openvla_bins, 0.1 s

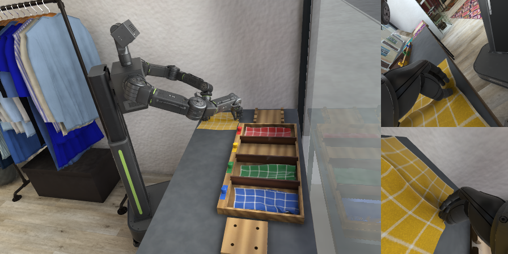R 285 -52 1688, 15 85 50, 26 -52 82, 2, tips 13 36 103, 17 50 105, 3 51 104, -11 46 102, -23 48 92. L 92 -55 1745, 14 86 48, 26 -51 82, 15, tips 13 -26 105, 18 -53 105, 3 -53 105, -10 -53 102, -23 -55 92. Base. Camera 844, -15 -86 -49

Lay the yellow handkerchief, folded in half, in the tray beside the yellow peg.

128 128 128 128 128 128 0 128 128 128 128 128 128 128 128 128 128 128 128 128 128 128 127 126 127 128 128 128 95 128 132 128 128 123 128 128 124 128 128 124 128 128 124 128 128 128 128
